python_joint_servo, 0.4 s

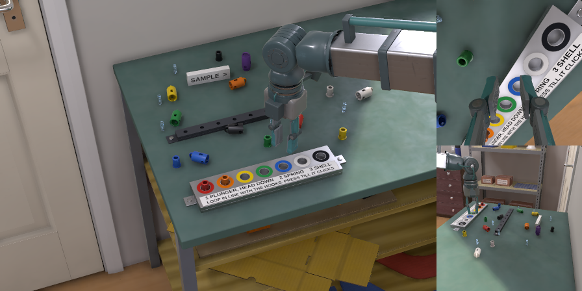R joints 37 79 74 74 1 -79 99, 528 -357 60, 0 1 -100, -70 72 0, 25. Torso joints 695. Base. Camera 742 738 1059, -5 -74 -67, -99 11 -5
arm.servo_j([0.644, 1.376, 0.074, 0.074, 0.009, -1.379, 1.725])
arm.gripper.move(0.025)
torso.move(0.695)
base.move(0.000, 0.000, 0.000)

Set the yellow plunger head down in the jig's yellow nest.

arm.servo_j([0.828, 1.343, 0.050, 0.050, -0.001, -1.347, 1.544])
